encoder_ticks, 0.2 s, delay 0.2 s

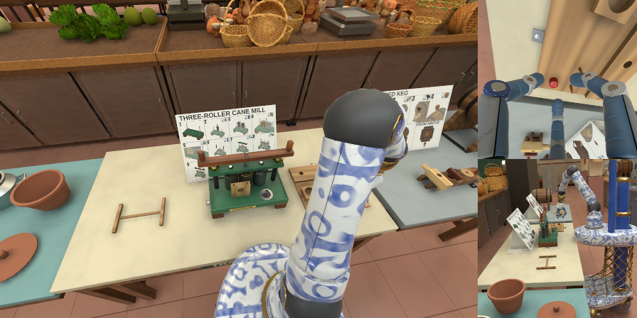R joints 8 26 -45 115 30 39 -62, 375 -322 113, 12 -14 -98, 98 -14 14, 41, tips 0 -29 146, 24 14 146, -24 15 146. Torso joints 459. Base. Head -5 48. Camera 18 144 721, 67 -6 -74, -9 -100 0
2141,2348,1536,3353,2388,2489,1344,41,0,-29,146,24,14,146,-24,15,146,459,0,0,2048,1990,2594

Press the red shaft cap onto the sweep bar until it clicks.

2294,2547,1596,3105,2418,2665,1341,41,0,-29,146,25,14,146,-25,15,146,459,0,0,2048,1990,2594
